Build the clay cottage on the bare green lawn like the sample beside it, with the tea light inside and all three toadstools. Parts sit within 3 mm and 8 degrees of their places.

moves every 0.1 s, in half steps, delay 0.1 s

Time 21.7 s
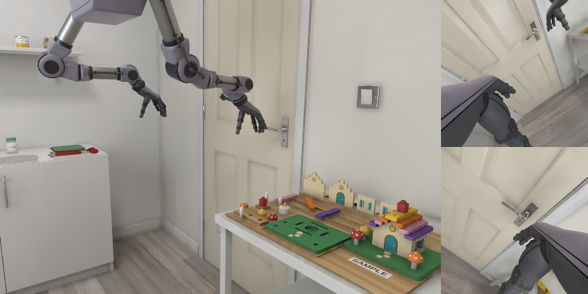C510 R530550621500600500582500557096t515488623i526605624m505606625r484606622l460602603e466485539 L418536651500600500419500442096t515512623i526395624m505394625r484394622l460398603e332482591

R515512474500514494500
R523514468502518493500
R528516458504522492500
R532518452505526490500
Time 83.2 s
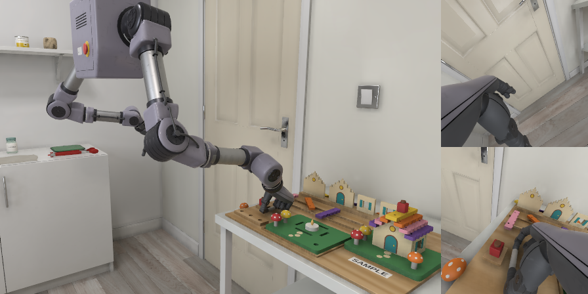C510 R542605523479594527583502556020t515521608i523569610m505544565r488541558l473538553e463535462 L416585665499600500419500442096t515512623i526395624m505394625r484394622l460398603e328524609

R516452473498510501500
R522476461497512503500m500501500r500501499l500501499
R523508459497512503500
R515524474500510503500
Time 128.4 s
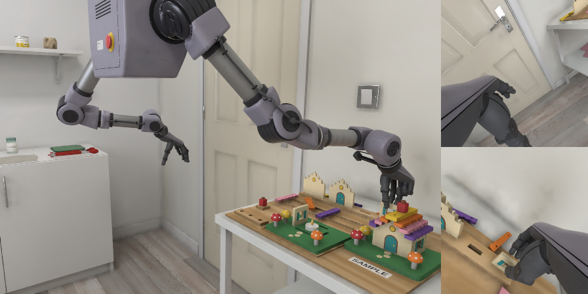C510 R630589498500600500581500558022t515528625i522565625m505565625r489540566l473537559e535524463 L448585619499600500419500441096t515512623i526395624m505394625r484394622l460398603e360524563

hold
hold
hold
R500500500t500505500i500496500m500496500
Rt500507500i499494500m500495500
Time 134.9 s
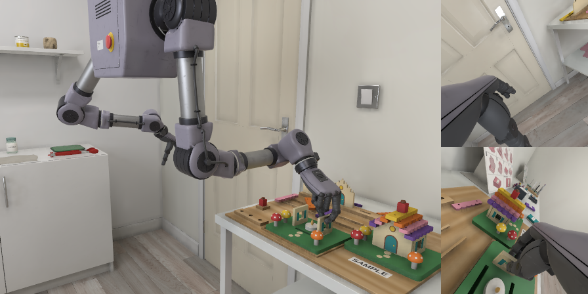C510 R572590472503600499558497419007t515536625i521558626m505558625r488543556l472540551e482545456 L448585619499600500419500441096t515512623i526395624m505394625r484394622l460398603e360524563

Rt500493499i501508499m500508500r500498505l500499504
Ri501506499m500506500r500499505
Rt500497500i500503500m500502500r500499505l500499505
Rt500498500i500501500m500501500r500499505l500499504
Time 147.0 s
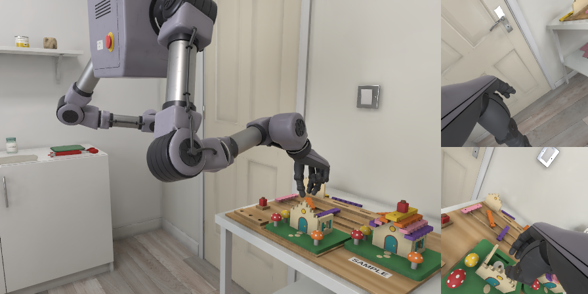C510 R560572481503600503579496561021t515529625i522565626m505565625r489540566l473538559e475534413 L448585619499600500419500441096t515512623i526395624m505394625r484394622l460398603e360524563

R558488606498502501500
R558502606498502501500
R559506607498502501500
R558506606498502501500
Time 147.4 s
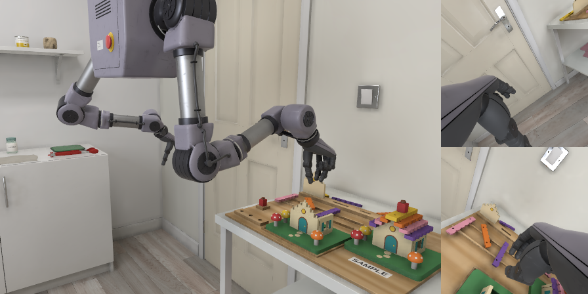C510 R572569502502600502580497560021t515529625i522565626m505565625r489540566l473538559e483544446 L448585619499600501419500441096t515512623i526395624m505394625r484394622l460398603e360524563

R559506607498502501500
R559506604497502500500
R558508603497504500500
R557508604
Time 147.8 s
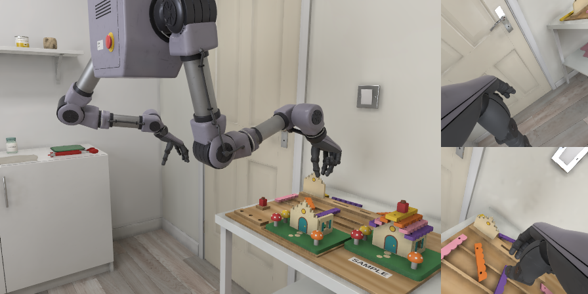C510 R585571527500600500581500558021t515529625i522565626m505565625r489540566l473538559e496540477 L448585619499600501419500441096t515512623i526395624m505394625r484394622l460398603e360524563

R554506598500502500500
R547506581
R537506563
R521504537t500499500
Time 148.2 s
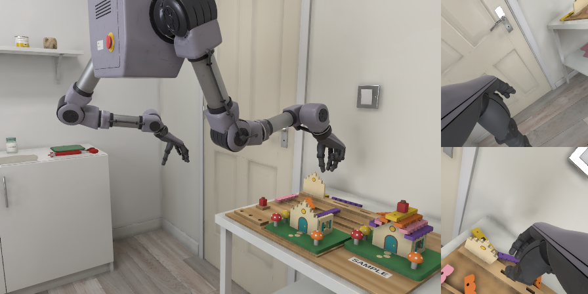C510 R595572545500600500581501558021t515529625i522565626m505565625r489540566l473538559e506532490 L448585619499600501419500441096t515512623i526395624m505394625r484394622l460398603e360524563

R511502519
hold
hold
hold
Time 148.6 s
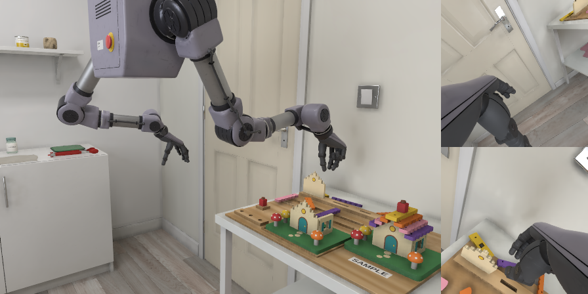C510 R596572547500600500582500558022t515528625i522565626m505565625r489540566l473538559e508530492 L448585619499600500419500441096t515512623i526395624m505394625r484394622l460398603e360524563

B500505500
B500517500
B500531500
B500537500
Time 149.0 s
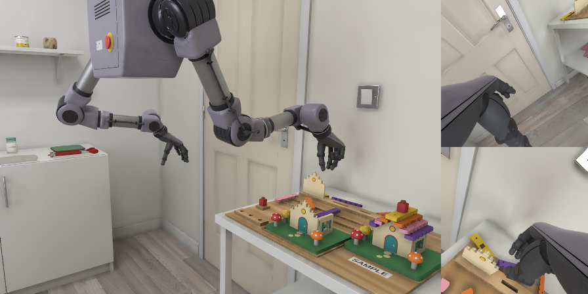C510 R593572551500600500582500558022t515528625i522565626m505565625r489540566l473538559e504531497 L445585624499600500419500441096t515512623i526395624m505394625r484394622l460398603e357524568

B500531500
B500516500
hold
hold
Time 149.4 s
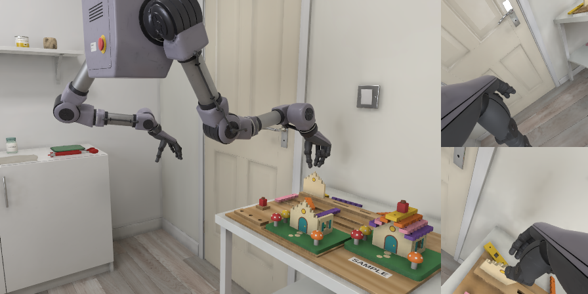C510 R587572559500600500582500558022t515528625i522565626m505565625r489540566l473538559e499531504 L439585631499600500419500441096t515512623i526395624m505394625r484394622l460398603e351524575

hold
hold
hold
hold
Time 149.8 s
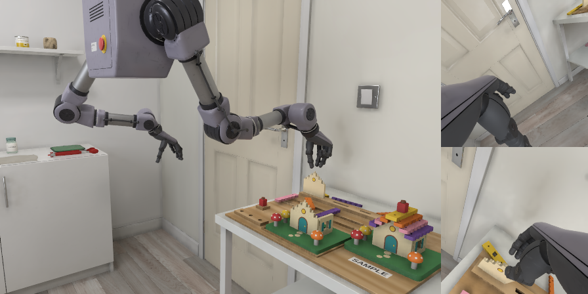C510 R588572559500600500582500558022t515528625i522565626m505565625r489540566l473538559e499531503 L440585631499600500419500441096t515512623i526395624m505394625r484394622l460398603e352524574

R500496500
R500494500
R499502498
R500514497
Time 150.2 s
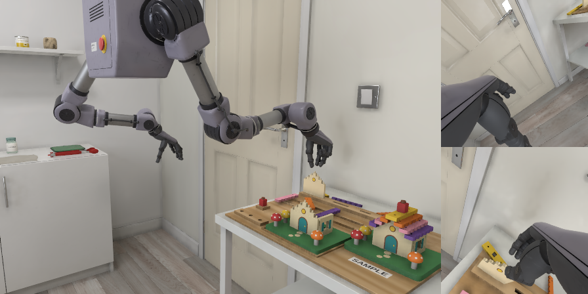C510 R588572559500600500582500558022t515528625i522565626m505565625r489540566l473538559e499531503 L440585631499600500419500441096t515512623i526395624m505394625r484394622l460398603e352524574

R499518498
R500512500
hold
hold
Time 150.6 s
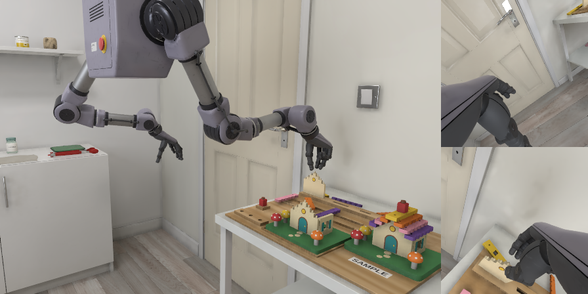C510 R588574558500600500582500558022t515528625i522565626m505565625r489540566l473538559e499531503 L440585631499600500419500441096t515512623i526395624m505394625r484394622l460398603e352524574

hold
R500510500
R500520500
R500532500
R500536500
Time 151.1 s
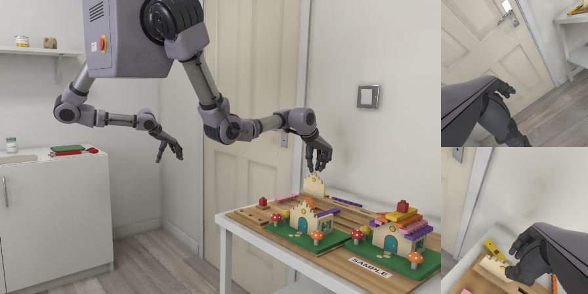C510 R588577558500600500582500558022t515528625i522565626m505565625r489540566l473538559e499531503 L440585631499600500419500441096t515512623i526395624m505394625r484394622l460398603e352524574

R500534500
R500524500
R500514500
R500510500
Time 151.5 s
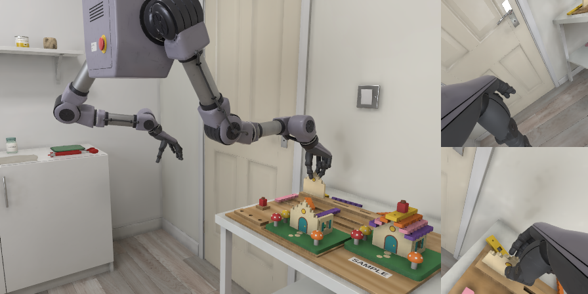C510 R588584558500600500582500558022t515528625i522565626m505565625r489540566l473538559e500531502 L440585631499600500419500441096t515512623i526395624m505394625r484394622l460398603e352524574

hold
hold
hold
Rt500504500i500495500m500496500
Rt500506500i499494500m500495500
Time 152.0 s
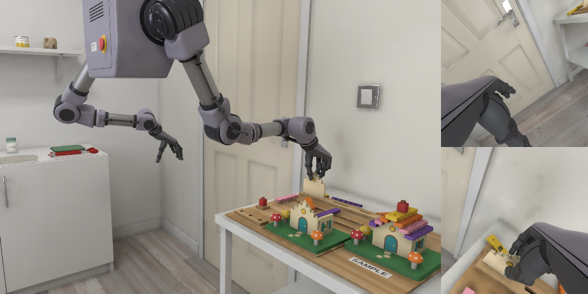C510 R588584558500600500582500558022t515528625i522565626m505565625r489540566l473538559e500531502 L440585631499600500419500441096t515512623i526395624m505394625r484394622l460398603e352524574

Rt500506500i499494500m500495500
Rt500505500i499493500m500495500
Rt500505500i499494500m500495500
Rt500505500i499493500m500494500
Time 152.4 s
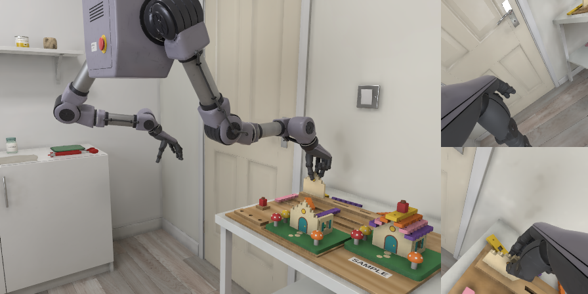C510 R588584558500600500582500558006t515535625i521556626m505557626r489540566l473538559e500531502 L440585631499600500419500441096t515512623i526395624m505394625r484394622l460398603e352524574

Rt500501500i500498499m500494500
Rt501507498i500494498m500497499
Rt502518493i499490495m500494495r500500498l500500498
Rt504530487i499488494m500491494r500500497
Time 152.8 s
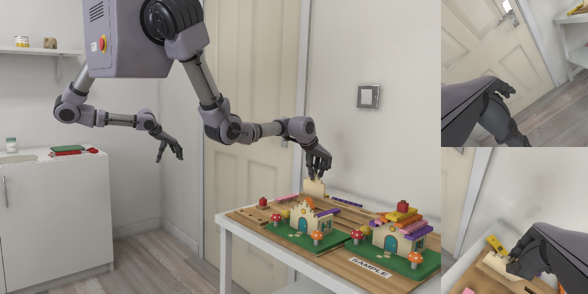C510 R588584558500600500582500558004t514534625i521553626m505554626r489540566l473538559e500531502 L440585631499600500419500441096t515512623i526395624m505394625r484394622l460398603e352524574

Rt504532486i499485493m500489494r500500497l500500497
Rt504529487i499483493m500488494r500500497
Rr500500497l500500498
Ri499483492r500500497l500500498
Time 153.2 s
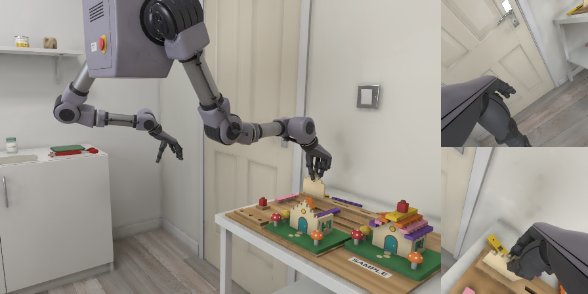C510 R588584558500600500582500558002t514538624i521555626m505555625r489540562l473538556e500531502 L440585631499600500419500441096t515512623i526395624m505394625r484394622l460398603e352524574

hold
R500496500r500501497l500501498
R500492500
R498480491r500501498l500501498
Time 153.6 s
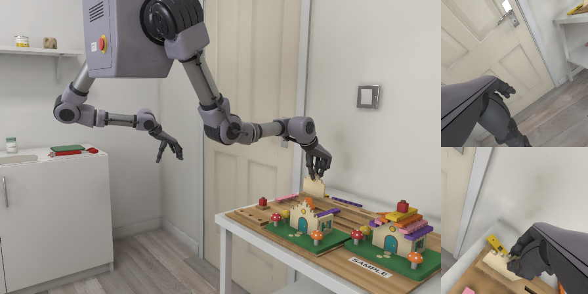C510 R588584558500600500582500558002t514538624i521554626m505555625r488541558l473539553e500531502 L440585631499600500419500441096t515512623i526395624m505394625r484394622l460398603e352524574

R495464478
R490460451t505528487r500501498l500501498
R483470415
R477482386502500499500
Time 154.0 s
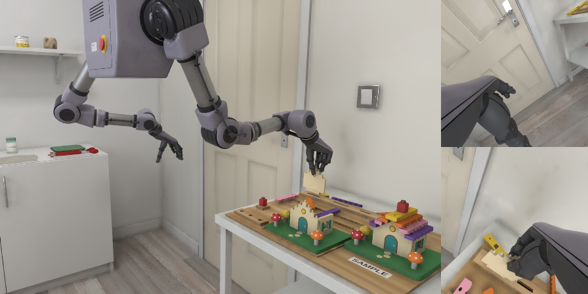C510 R586577552500600500582499558002t514538624i521555626m505555625r488542556l472540551e497533499 L440585631499600500419500441096t515512623i526395624m505394625r484394622l460398603e352524574

R472490374
R474494376500500497500
R475496377
R472496374502500499500
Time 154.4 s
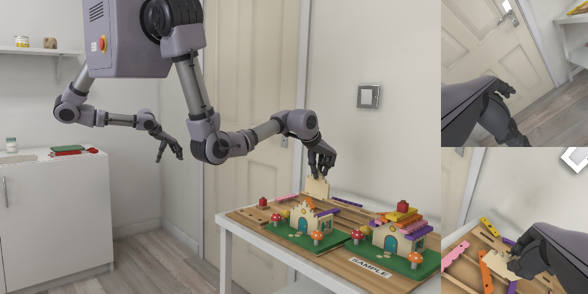C510 R581575523503600501582497558002t514538624i521555626m505555625r488542555l472540551e489543472 L440585631499600500419500441096t515512623i526395624m505394625r484394622l460398603e352524574

R474494376502500499500
R474496376
R475500380502500499500
R478510396
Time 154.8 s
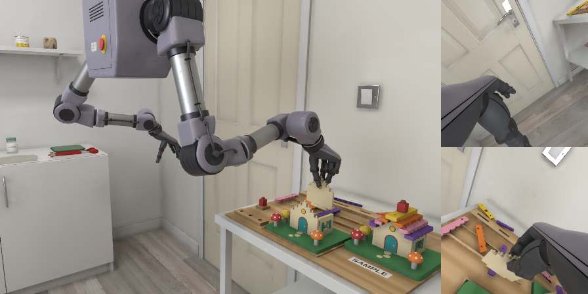C510 R575574498504600502582495558002t514538624i521555626m505555625r488542555l472540551e486539439 L440585631499600500419500441096t515512623i526395624m505394625r484394622l460398603e352524574

R484524422
R492528457
R496522483
R500512497
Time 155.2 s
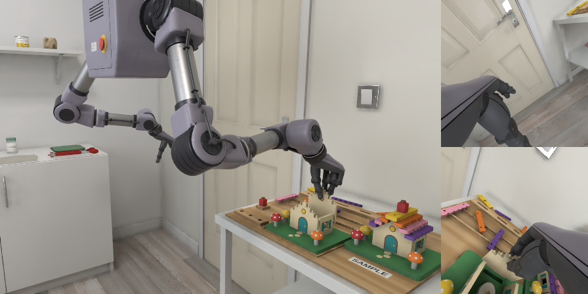C510 R573578487504600503582495558002t514538624i521555626m505555625r488542555l472540551e485533425 L440585631499600500419500441096t515512623i526395624m505394625r484394622l460398603e352524574

hold
hold
R500500500
hold
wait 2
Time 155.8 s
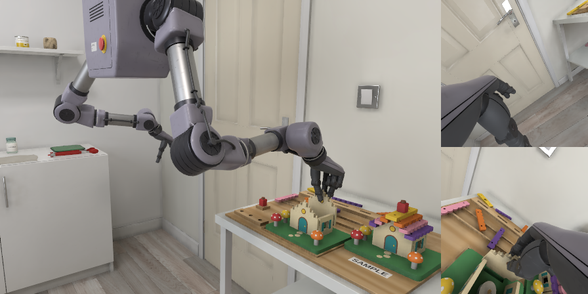C510 R573580487504600503582495558002t514538624i521555626m505555625r488542555l472540551e485534425 L440585631499600500419500441096t515512623i526395624m505394625r484394622l460398603e352524574

R499500498497498500500
hold
R496500498497500500500
R496500498497500500500
R496502498496500501500
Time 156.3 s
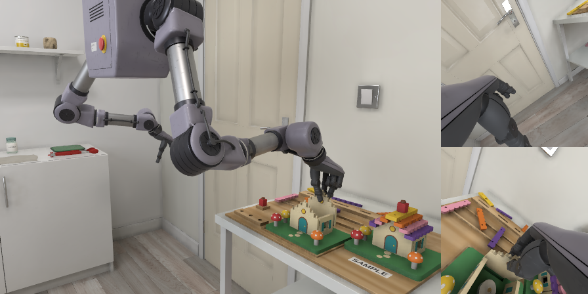C510 R573580486504600501581496558002t514538624i521555626m505555625r488542555l472540551e485534425 L440585631499600500419500441096t515512623i526395624m505394625r484394622l460398603e352524574

R497504500496500501500
hold
R499504498
R499504498
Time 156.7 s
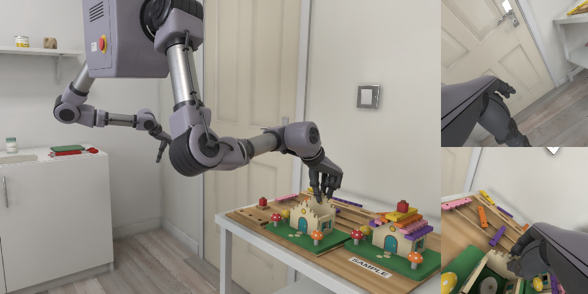C510 R572580486504600499581498558002t514538624i521555626m505555625r488542555l472540551e484535426 L440585631499600500419500441096t515512623i526395624m505394625r484394622l460398603e352524574

R500506500
hold
R500506500
R500508500
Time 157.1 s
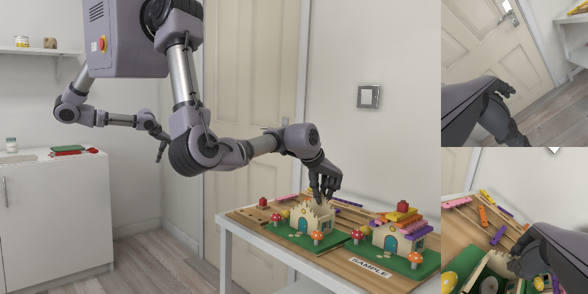C510 R572581486504600499581498558002t514538624i521555626m505555625r488542555l472540551e484535427 L440585631499600500419500441096t515512623i526395624m505394625r484394622l460398603e352524574

R500510500
R500510500
R502508499
hold
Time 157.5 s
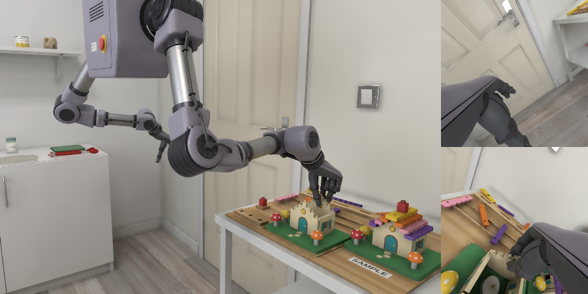C510 R572583486504600499581498558002t514538624i521555626m505555625r488542555l472540551e483535428 L440585631499600500419500441096t515512623i526395624m505394625r484394622l460398603e352524574

R500500500
hold
hold
Rt502514495i499491497m500493497
R500498500t500499500i500499500m500499500
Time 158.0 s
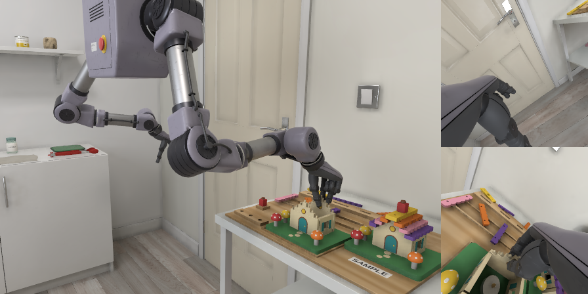C510 R572584486504600499581498558002t514538624i521555626m505555625r488542555l472540551e483535428 L440585631499600500419500441096t515512623i526395624m505394625r484394622l460398603e352524574

Ri500501500m500501500
hold
Rt500501500i500501500m500501500
Rt500500499i500501500m500501500
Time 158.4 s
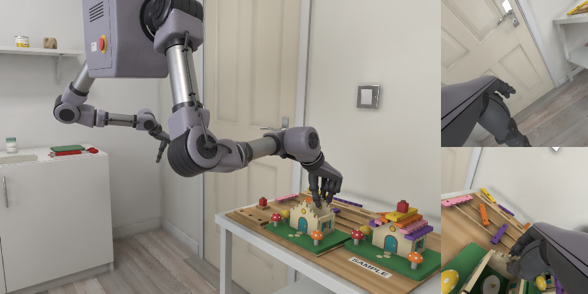C510 R572584486504600499581498558006t514535625i521557626m505557626r488542555l472540551e483535428 L440585631499600500419500441096t515512623i526395624m505394625r484394622l460398603e352524574

Rt500496499i500505499m500505499r500500501
Rt501492499i501509499m500508499r500498505l500499504
Rt501493500i501507499m500506500r500499505
Rt500497501r500499505l500499505
